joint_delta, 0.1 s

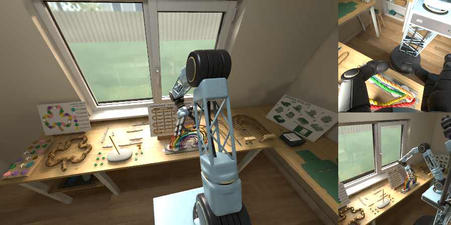R joints 1 34 2 103 -17 93 -106, 517 -73 294, -74 -28 -62, -38 92 4, 28, tips 0 -27 158, 30 125 157, 0 25 160, -30 125 157. Torso joints 504. Base. Camera 23 188 905, 75 -14 -65, -19 -98 0

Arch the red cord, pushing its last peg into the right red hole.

R587502463455599474528501t500500501i500500500m500500500 B500500500
